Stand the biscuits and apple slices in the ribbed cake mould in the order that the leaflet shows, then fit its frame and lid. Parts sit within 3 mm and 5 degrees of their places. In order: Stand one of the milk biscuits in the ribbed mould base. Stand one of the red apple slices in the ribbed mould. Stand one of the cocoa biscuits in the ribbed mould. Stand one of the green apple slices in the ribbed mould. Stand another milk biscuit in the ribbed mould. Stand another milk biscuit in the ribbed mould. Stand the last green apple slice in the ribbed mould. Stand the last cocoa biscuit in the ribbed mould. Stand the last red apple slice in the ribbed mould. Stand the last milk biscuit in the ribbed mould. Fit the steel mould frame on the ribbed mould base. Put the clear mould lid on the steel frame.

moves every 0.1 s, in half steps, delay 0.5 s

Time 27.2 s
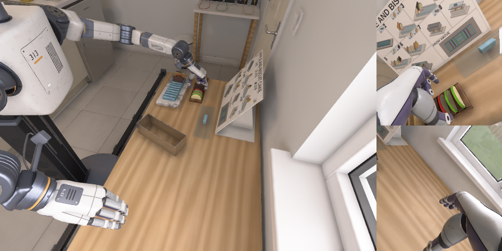C548 R453624287500600500600500503096t515488623i521606624m504606625r487607622l472604602e366524273 L522667467500600500403500524050t515497624i515409625m506456574r490459566l479461560e424614508

L500546500t500494500i500507500e500510494
L500540500t500488500i500512500
L500528500i500511500
L498516499t500497500i500504500l500500499
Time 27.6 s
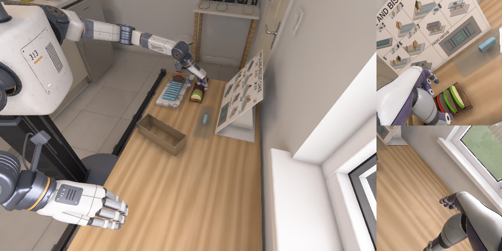C548 R453624287500600500600500503096t515488623i521606624m504606625r487607622l472604602e366524273 L522668467500600500403500524050t515497624i515409625m506456574r490459566l479461560e424614508

Lt501493500i501508500m500500498r500500498l500500498
Lt501488499i501513499m500500497r500500497l500500497
Lt501487499m500500497l501500497
Lt500486498i501513498m500500497r500500497
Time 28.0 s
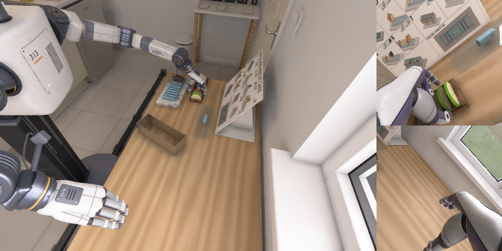C548 R453624287500600500600500503096t515488623i521606624m504606625r487607622l472604602e366524273 L522677467500600500403500524038t515490625i515417625m506456574r490459566l479461560e424617506

L499500502i502513498m500500497r500500497l501499497
L502490501m500500497
L502472501t501487499i501513499m500500497r500500497l500500498
L500442500i500512499m500500497r500499497l500500498
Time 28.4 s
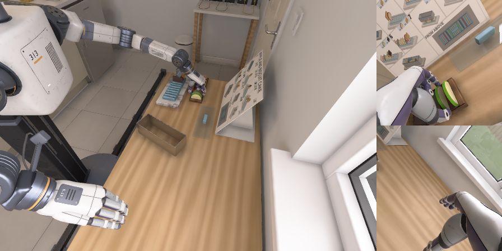C548 R453624287500600500600500503096t515488623i521606624m504606625r487607622l472604602e366524273 L522678467500600500403500524035t515488625i515420625m506456572r490460564l479461558e424617506

L497420501
L488416508t501490499i501510499m500500497r500499497l500499498
L472428522t501492499i501509499
L446452539499502502500t501494499i501507499m500499498r500499499l500499499
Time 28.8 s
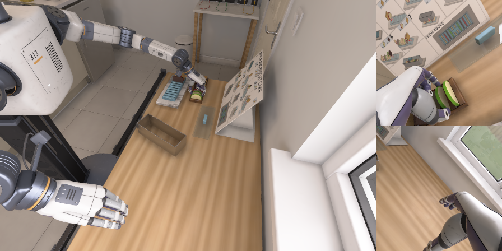C548 R453624287500600500600500503096t515488623i521606624m504606625r487607622l472604602e366524273 L522677467500600500403500524033t515487624i516421625m506456568r490460561l479460554e424617506

L426472553499504502500t500494500i500506500
L414488563m500499500
L411492565500504500500t500490499i501509499
L420502559500504500500t500489499i501511499
